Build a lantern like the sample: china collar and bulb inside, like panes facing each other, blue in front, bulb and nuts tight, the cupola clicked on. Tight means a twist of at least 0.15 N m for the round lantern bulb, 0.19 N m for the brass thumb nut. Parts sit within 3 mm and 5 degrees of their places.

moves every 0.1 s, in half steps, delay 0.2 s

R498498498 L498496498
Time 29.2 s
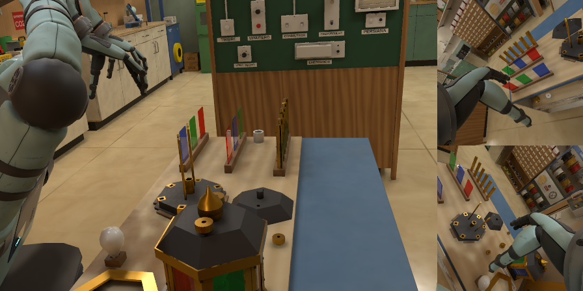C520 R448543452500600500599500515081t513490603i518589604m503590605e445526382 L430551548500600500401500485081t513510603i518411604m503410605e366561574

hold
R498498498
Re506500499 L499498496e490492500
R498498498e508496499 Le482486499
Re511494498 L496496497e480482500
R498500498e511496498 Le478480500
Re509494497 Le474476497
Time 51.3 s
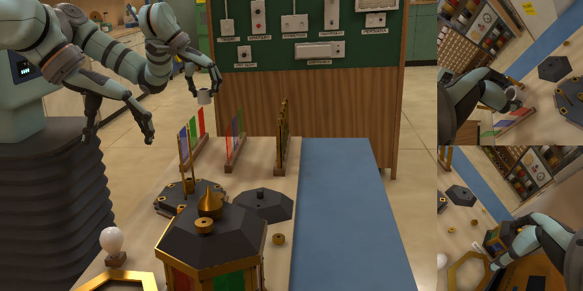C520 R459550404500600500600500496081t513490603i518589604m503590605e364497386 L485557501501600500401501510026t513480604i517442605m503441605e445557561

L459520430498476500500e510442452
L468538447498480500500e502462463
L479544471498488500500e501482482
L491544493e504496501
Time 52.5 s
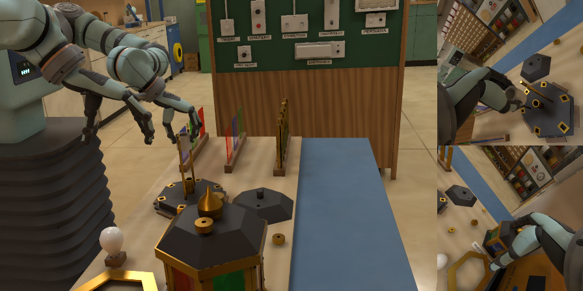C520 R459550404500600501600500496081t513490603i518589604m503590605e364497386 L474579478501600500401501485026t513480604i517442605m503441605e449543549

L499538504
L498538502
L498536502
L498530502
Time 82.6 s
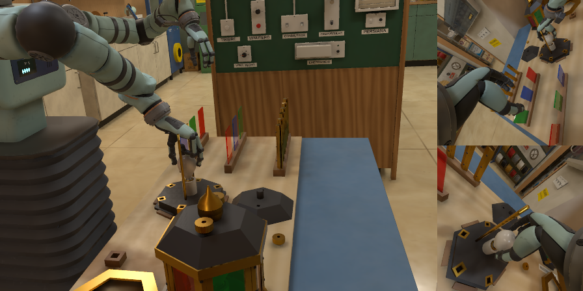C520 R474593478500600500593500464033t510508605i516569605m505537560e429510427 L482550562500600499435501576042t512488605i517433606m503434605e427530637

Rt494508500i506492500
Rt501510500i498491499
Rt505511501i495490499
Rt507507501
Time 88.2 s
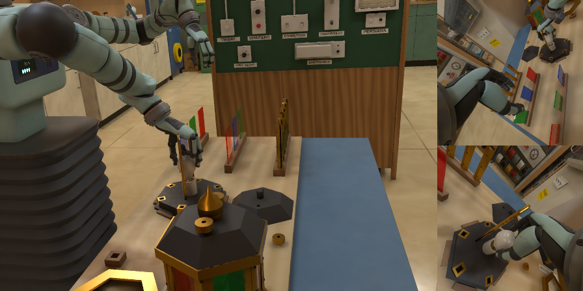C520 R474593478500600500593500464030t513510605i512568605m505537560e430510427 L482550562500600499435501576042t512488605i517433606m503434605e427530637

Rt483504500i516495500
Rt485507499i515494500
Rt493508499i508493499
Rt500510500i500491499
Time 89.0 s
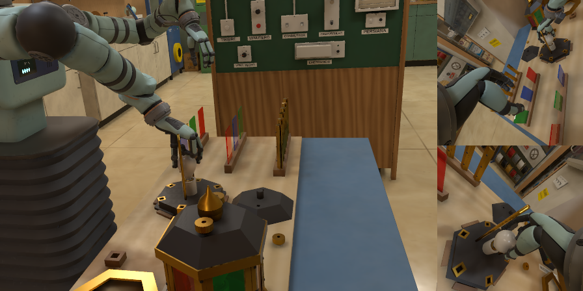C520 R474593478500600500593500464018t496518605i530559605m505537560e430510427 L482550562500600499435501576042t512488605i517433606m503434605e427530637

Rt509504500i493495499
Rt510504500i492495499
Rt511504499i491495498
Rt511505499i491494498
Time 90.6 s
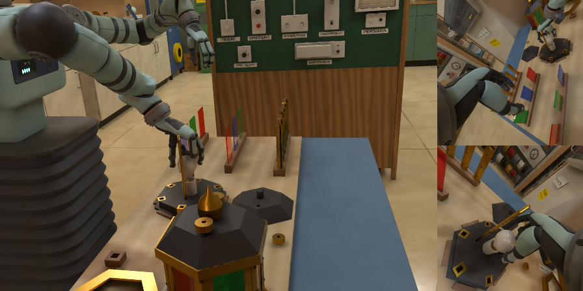C520 R474593478500600500593500464028t496511604i529565606m505537560e430510427 L482550562500600499435501576042t512488605i517433606m503434605e427530637

Rt506510500i495490499
Rt506506501i495493500
Rt507505500i495494499
Rt508504500i493495499
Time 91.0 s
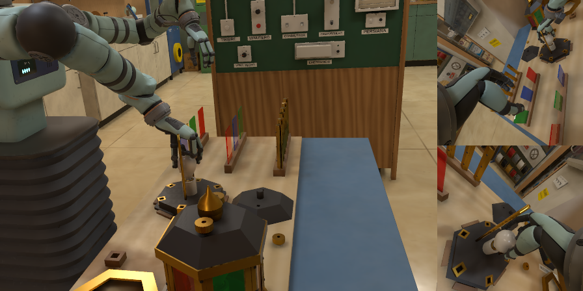C520 R474593478500600500593500464018t496518605i530559605m505537560e430510427 L482550562500600499435501576042t512488605i517433606m503434605e427530637

Rt510504500i493495499
Rt511504500i492495499
Rt511505499i491494498
Rt511506499i491494498
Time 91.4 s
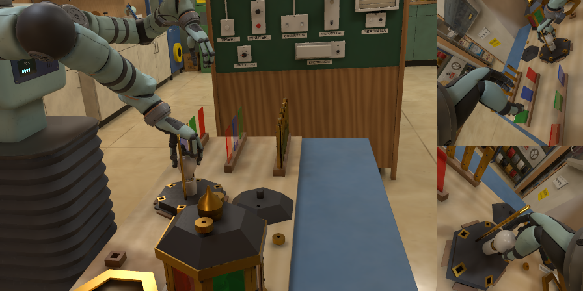C520 R474593478500600500593500464022t501515605i525562606m505537560e430510427 L482550562500600499435501576042t512488605i517433606m503434605e427530637

Rt510507499i493493499
Rt508508499i495492499
Rt503498500i497501500
Rt501495500i498504500
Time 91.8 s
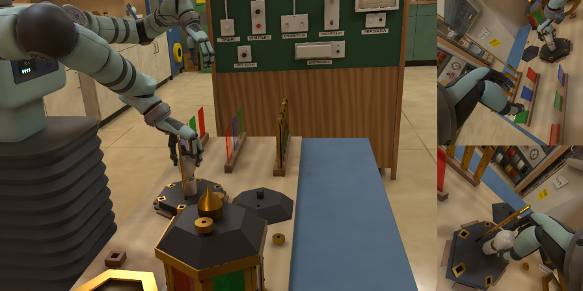C520 R474593478500600500593500464026t511513605i514565605m505537560e430510427 L482550562500600499435501576042t512488605i517433606m503434605e427530637

Rt499495500i501504500
Rt493497500i506502500
Rt487501500i513498500
Rt483505500i517495500
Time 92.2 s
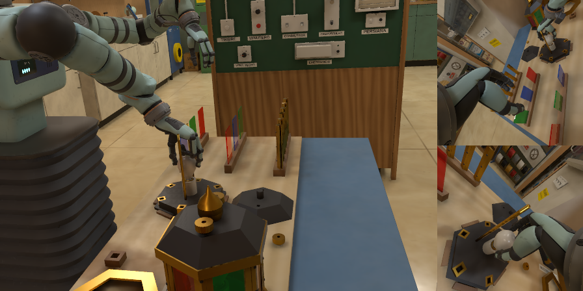C520 R474593478500600500593500464032t513508605i513569605m505537560e430510427 L482550562500600499435501576042t512488605i517433606m503434605e427530637

Rt486507499i513493500
Rt494508500i506492500
Rt502510500i499491499
Rt506511501i495490499
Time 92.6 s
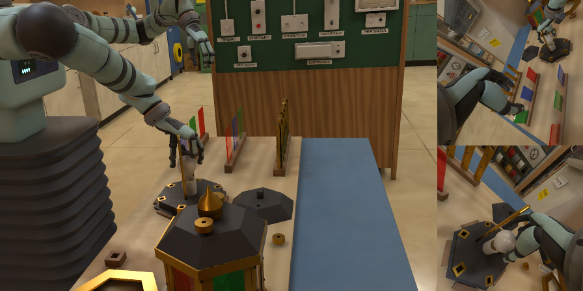C520 R474593478500600500593500464026t494513604i531564606m505537560e430510427 L482550562500600499435501576042t512488605i517433606m503434605e427530637

Rt507507501
Ri495494499
Rt508504500i494495498
Rt509504500i492495499
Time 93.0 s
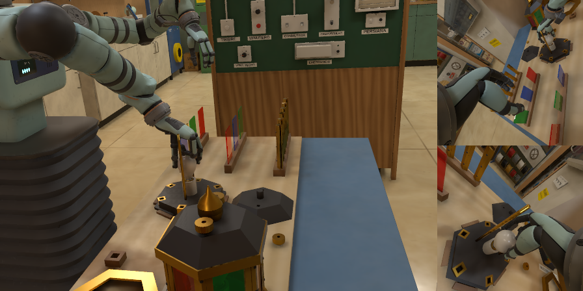C520 R474593478500600500593500464018t496518605i530559606m505537560e430510427 L482550562500600499435501576042t512488605i517433606m503434605e427530637

Rt511504499i492495498
Rt511505499i491495498
Rt511506499i491494499
Rt510507499i492493499
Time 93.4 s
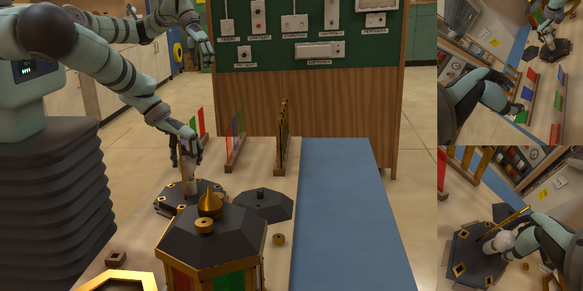C520 R474593478500600500593500464023t503515605i523563605m505537560e430510427 L482550562500600499435501576042t512488605i517433606m503434605e427530637

Rt508507499i494492499
Rt504498500i496500500
Rt502496500i498503500
Rt501495500i500504500
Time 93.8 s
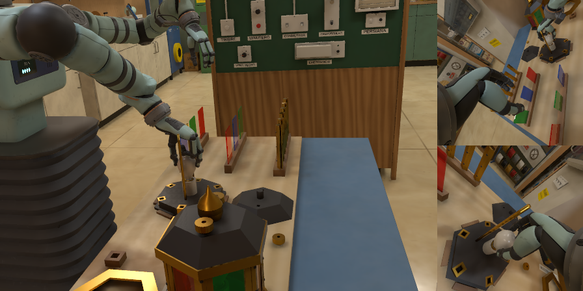C520 R474593478500600500593500464026t512513605i513566605m505537560e430510427 L482550562500600499435501576042t512488605i517433606m503434605e427530637

Rt496496500i504503500
R498498498t490499500i511500500
Rt484503500i516496500
Rt484507499i516493500
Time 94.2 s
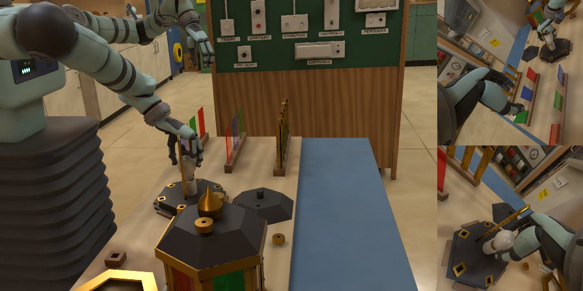C520 R474593478500600500593500464033t511508605i514569605m505537560e430510427 L482550562500600499435501576042t512488605i517433606m503434605e427530637

Rt490508499i509493499
Rt498510500i501491499
Rt504510501i495490499
Rt506510500i495491499
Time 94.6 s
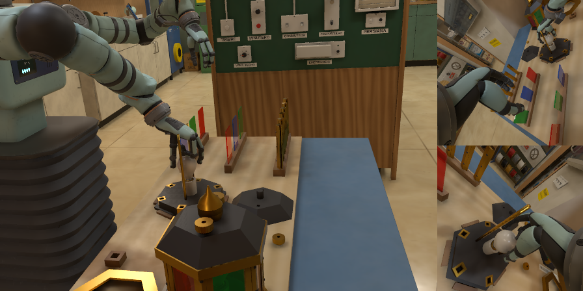C520 R474593478500600500593500464023t494514604i531562605m505537560e430510427 L482550562500600499435501576042t512488605i517433606m503434605e427530637

Rt507506500i495493499
Rt508505500i495494499
Rt509504500i493495499
Rt510504500i492495499
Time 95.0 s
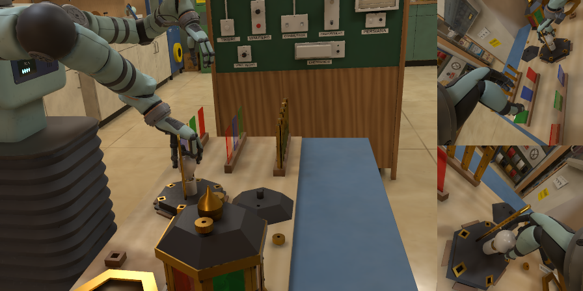C520 R474593478500600500593500464018t497518604i529559605m505537560e430510427 L482550562500600499435501576042t512488605i517433606m503434605e427530637

Rt511504500i491495499
Rt511505499i491494498
Rt511506499i492493498
Rt509507499i493492499
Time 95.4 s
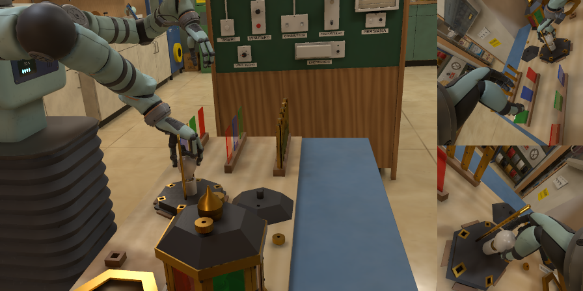C520 R474593478500600500593500464025t504514605i521563606m505537560e430510427 L482550562500600499435501576042t512488605i517433606m503434605e427530637

Rt507508499
Rt502498500i497502500
Rt501495500i499504500
Rt499495500i502504500
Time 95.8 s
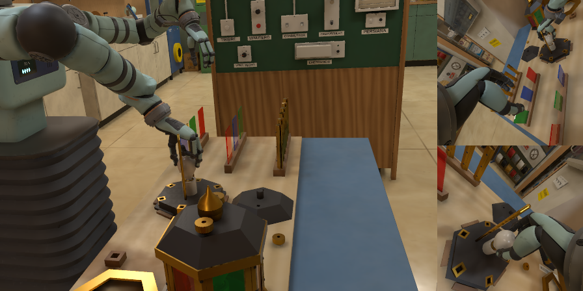C520 R474593478500600500593500464027t513512605i513565605m505537560e430510427 L482550562500600499435501576042t512488605i517433606m503434605e427530637

Rt493497500i508501500
Rt485502500i514498500
Rt482506500i516494500
Rt487508499i512493500
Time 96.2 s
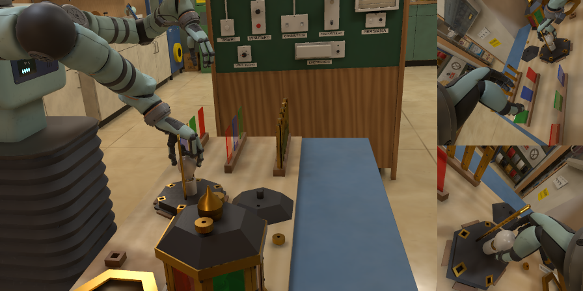C520 R474593478500600500593500464033t509508605i517569605m505537560e430510427 L482550562500600499435501576042t512488605i517433606m503434605e427530637

Rt496509500i504492500
Rt503510501i498491499
Rt506510501i495490499
Rt507506501i495493499
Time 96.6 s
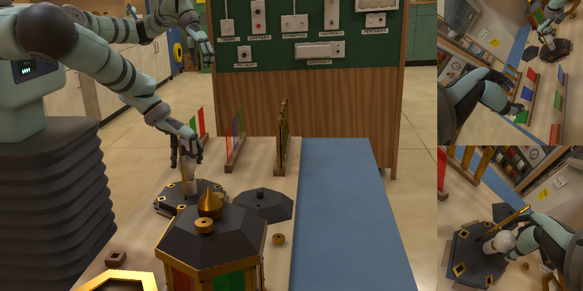C520 R474593478500600500593500464021t495516605i531560606m505537560e430510427 L482550562500600499435501576042t512488605i517433606m503434605e427530637

Rt507505501i495494499
R498498498t509504500i494495498
Rt510504499i493495498
Rt511504499i492495498
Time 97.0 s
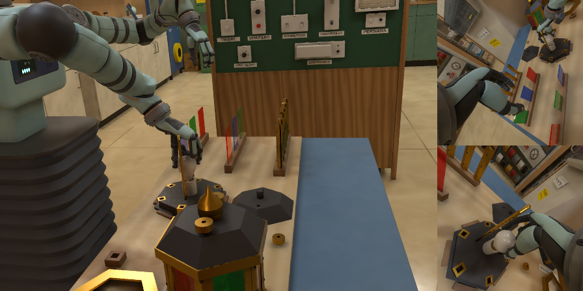C520 R474593478500600500593500464019t497517605i528560606m505537560e430510427 L482550562500600499435501576042t512488605i517433606m503434605e427530637

Rt511505499i491495499
Rt511506499i491494499
Rt510507499i492493499
Rt508508499
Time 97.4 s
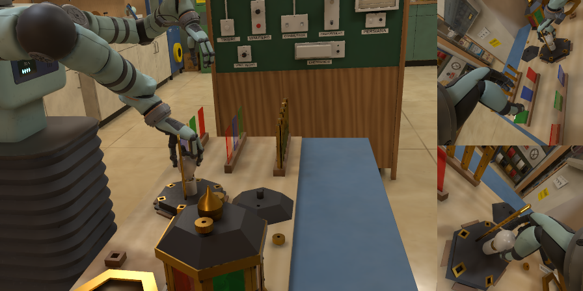C520 R474593478500600500593500464025t506513605i520564605m505537560e430510427 L482550562500600499435501576042t512488605i517433606m503434605e427530637

Rt503498500i497501500
Rt501495500i498504500
Rt500495500i500504500
Rt495497500i505502500
